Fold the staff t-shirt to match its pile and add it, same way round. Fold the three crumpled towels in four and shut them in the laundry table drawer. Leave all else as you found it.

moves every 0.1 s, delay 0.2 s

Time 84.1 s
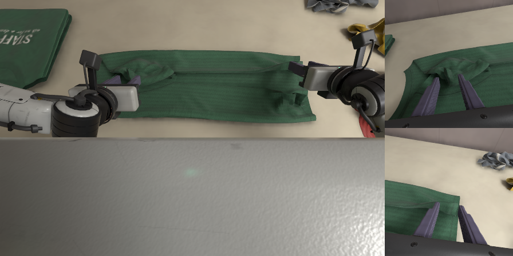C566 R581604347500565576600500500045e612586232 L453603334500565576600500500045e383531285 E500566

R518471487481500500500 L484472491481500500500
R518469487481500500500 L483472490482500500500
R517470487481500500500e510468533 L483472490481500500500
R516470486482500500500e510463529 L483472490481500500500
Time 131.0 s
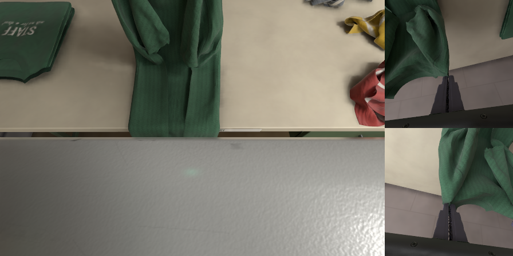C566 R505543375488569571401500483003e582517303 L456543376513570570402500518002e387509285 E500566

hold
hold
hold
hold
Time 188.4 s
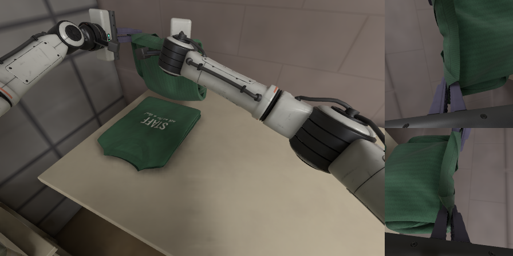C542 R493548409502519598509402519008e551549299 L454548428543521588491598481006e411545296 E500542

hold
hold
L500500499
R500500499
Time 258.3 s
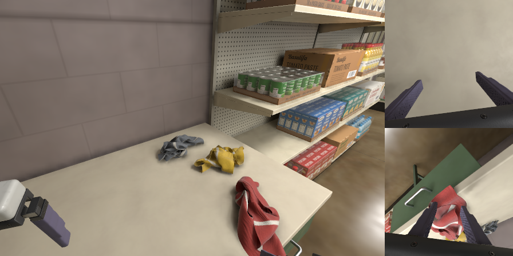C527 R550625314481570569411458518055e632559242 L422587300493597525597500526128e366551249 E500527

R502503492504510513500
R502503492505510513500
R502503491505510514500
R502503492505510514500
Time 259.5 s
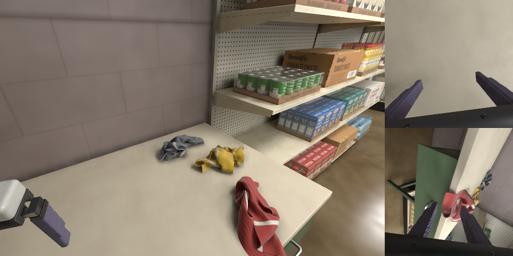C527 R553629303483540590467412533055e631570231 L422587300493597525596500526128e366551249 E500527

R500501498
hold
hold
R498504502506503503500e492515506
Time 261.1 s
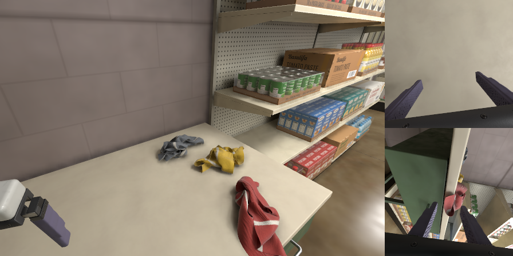C527 R550635303497506600496400505055e617593233 L422587300493597525597500526128e366551249 E500527

R499500505
R499500505
R499500505
R499500506500500501500
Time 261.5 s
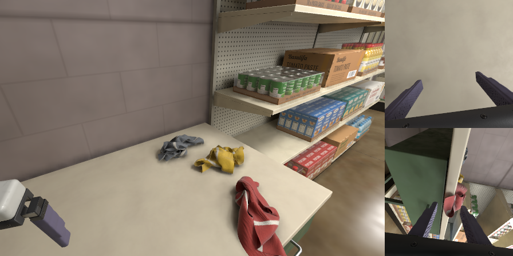C527 R549635304497506600496400506055e616593233 L422587300493597525596500526128e366551249 E500527

R499500506
R499500506501500500500
R499501506
R499501505
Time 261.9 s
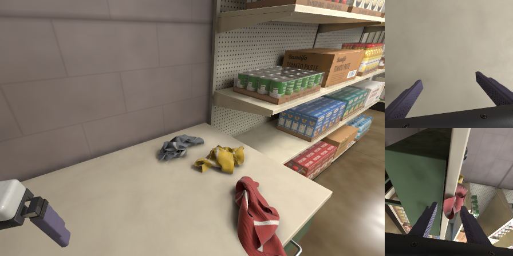C527 R549635307497505600497400505055e616594234 L422587300493597525596500526128e366551249 E500527

R499500505500499501500
R499500506
R499500506
R499500505
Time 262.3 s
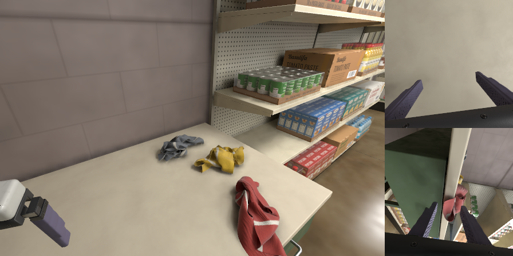C527 R549635310496505600497400504055e616594235 L422587300493597525596500526128e366551249 E500527

R499500505501500500500
R499500506
R499500506
R499501505
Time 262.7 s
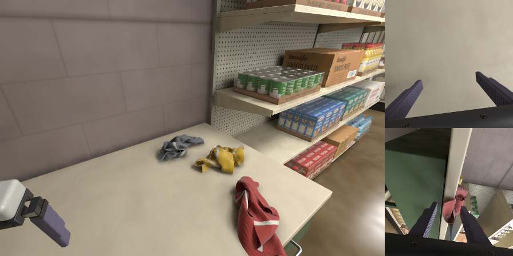C527 R548635312496504600497400504055e615594236 L422587300493597525596500526128e366551249 E500527

R499500505
R499500505500500501500
hold
hold
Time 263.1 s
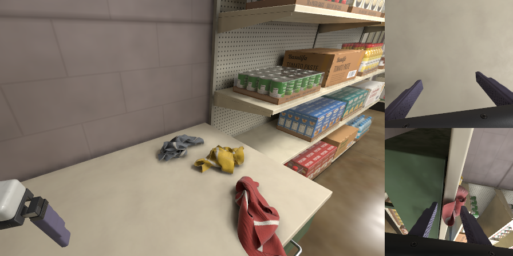C527 R548635314496504600498400504055e614595237 L422587300493597525596500526128e366551249 E500527

R501497498501500500496
R502495497
R502494497
R501493497500499499500
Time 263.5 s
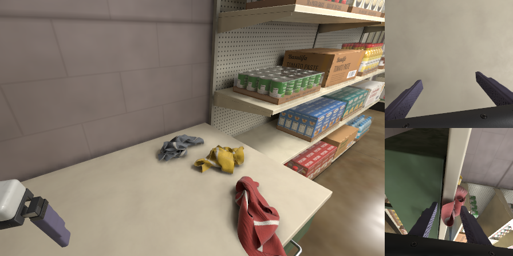C527 R548634314496503600498400503055e615594237 L422587300493597525596500526128e366551249 E500527

hold
R500499500500500500496
R500500500
R500500500501500500496
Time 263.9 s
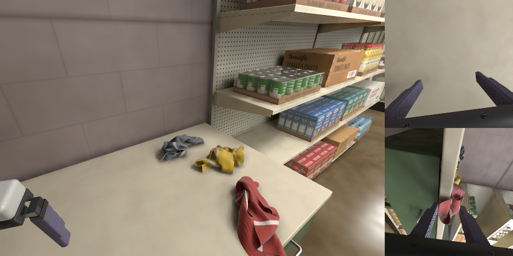C527 R548632313496503600497400503047e616593236 L422587300493597525596500526128e366551249 E500527

hold
R500500500500500500496
hold
R500500500500500500496
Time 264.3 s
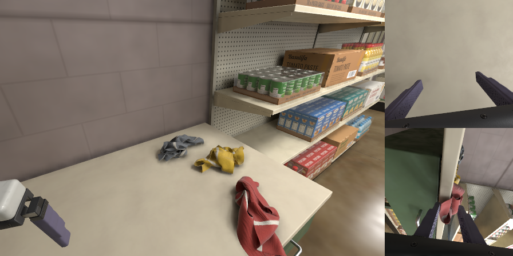C527 R548632313496502600497400502039e616593236 L422587300493597525596500526128e366551249 E500527

hold
R500500500500500500496
hold
R500500500500500500496
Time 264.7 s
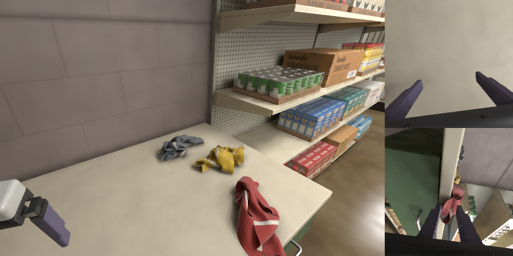C527 R548632313496502600497400502031e616593236 L422587300493597525596500526128e366551249 E500527

hold
R500500500500500500496
hold
R500500500500500500496
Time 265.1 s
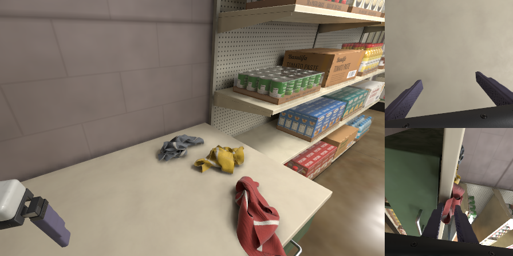C527 R548632313496502600497400502023e616593236 L422587300493597525596500526128e366551249 E500527

hold
R500500500500500500496
hold
R500500500500500500496
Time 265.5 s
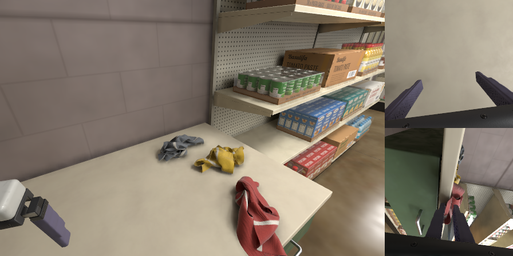C527 R548632313496502600497400502015e616593236 L422587300493597525596500526128e366551249 E500527

hold
R500500500500500500497
hold
R500500500500500500497
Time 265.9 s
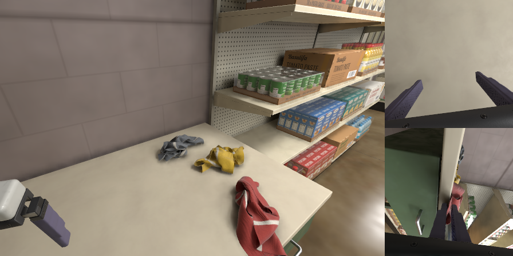C527 R548632313496502600497400502006e616593236 L422587300493597525596500526128e366551249 E500527

hold
hold
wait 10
R498490504499500500500e503495506
R496481508497500499500
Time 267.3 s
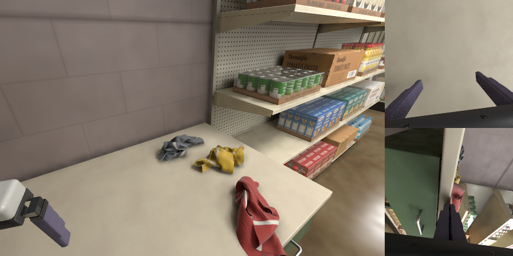C527 R548632313496502600497400502002e616593236 L422587300493597525596500526128e366551249 E500527

R496478510497500498500
R497478509497500498500
R497477509
R496476510498500499500
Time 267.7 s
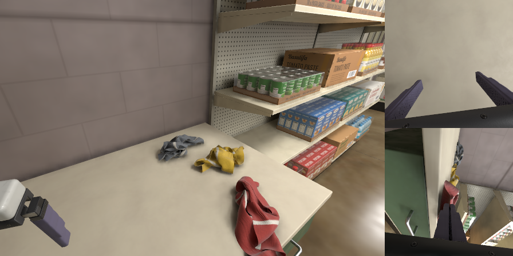C527 R547623317496507600495400507002e618589239 L422587300493597525596500526128e366551249 E500527

R495473511497499498500
R496468512497499497500
R496466512497499497500
R495466512496499498500e503487515
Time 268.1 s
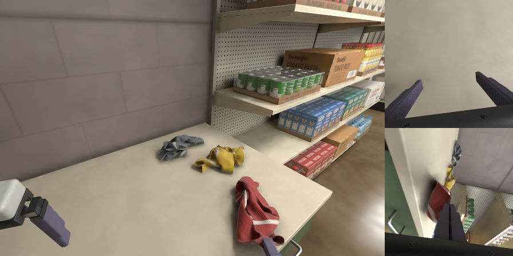C527 R545613321495511599493401510002e620587241 L422587300493597525596500526128e366551249 E500527

R495467513496499498500
R496467513497499498500
R496470511497499498500
R497482507
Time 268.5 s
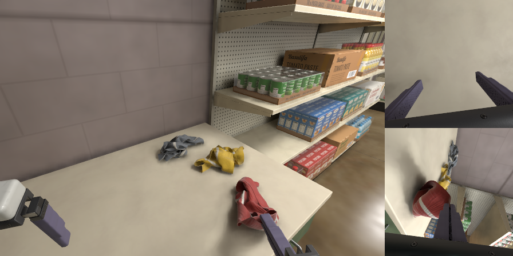C527 R543596327494517598489402517002e621580248 L422587300493597525596500526128e366551249 E500527

hold
hold
hold
hold
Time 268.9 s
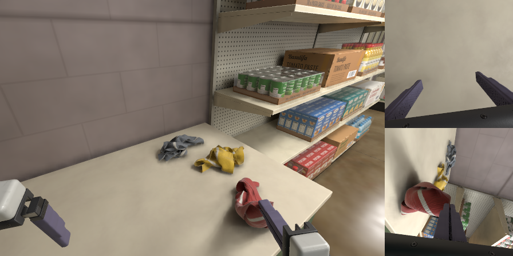C527 R542592329494519598488402518002e621579251 L422587300493597525597500526128e366551249 E500527

hold
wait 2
R493486510499499499500
R486472520498498498500
R483467523497498498500
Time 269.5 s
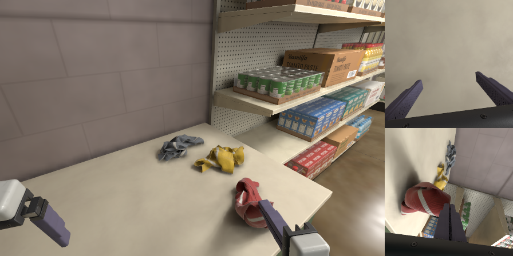C527 R541589331494519598487403518002e620579253 L422587300493597525596500526128e366551249 E500527

R484468523e484488533
R484467523498498499500e484486531
R484467522498498499500e484486528
R487467517498499499500
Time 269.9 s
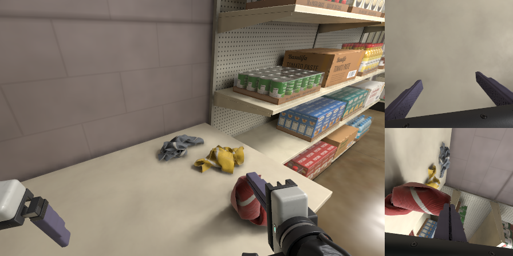C527 R534575341491523597485404522002e613575267 L422587300493597525596500526128e366551249 E500527

R489466512499499499500
R490466509
R491466509499499500500
R490466510
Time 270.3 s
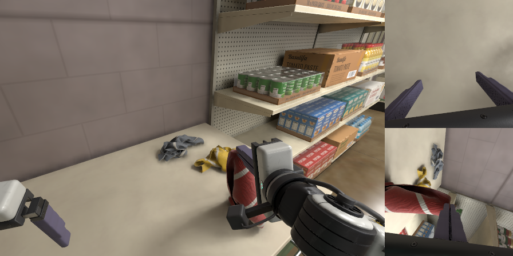C527 R529560347490525596483404523002e606568277 L422588300493597525596500526128e366551249 E500527

R490466510500499500500
R490467509500499500500
R490466509499499500500
R491466510
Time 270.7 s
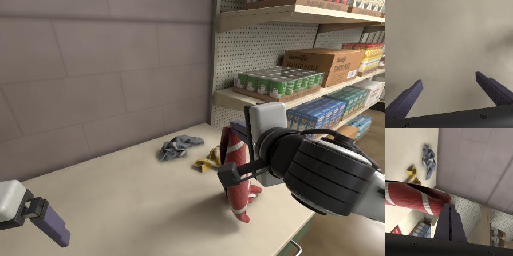C527 R524545352489526596483405524002e600560285 L422588300493597525596500526128e366551249 E500527

R491466509500499499500
R492464506500499500500
R495462503500499500500
R496462502500499500500
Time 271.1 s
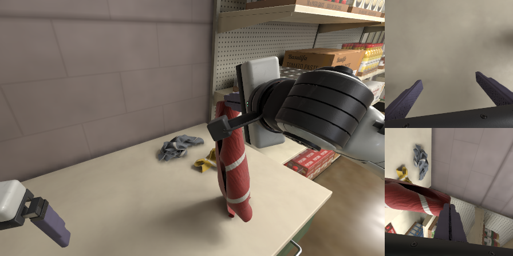C527 R520530355488528595482405525002e593550290 L422588300493597525596500526128e366551249 E500527

R495462503
R495462503500499501500
R495461502
R496461502501499500500
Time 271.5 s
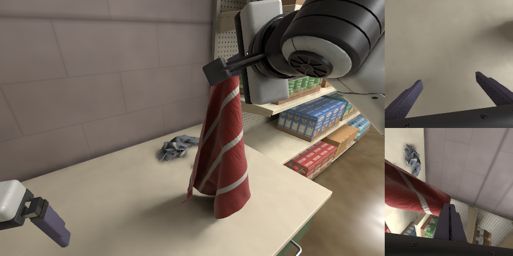C527 R518513357486528595482405526002e587540293 L422588300493597525596500526128e366551249 E500527

R495462502
R496462502500499500500
R496464502
R497478501500499501500
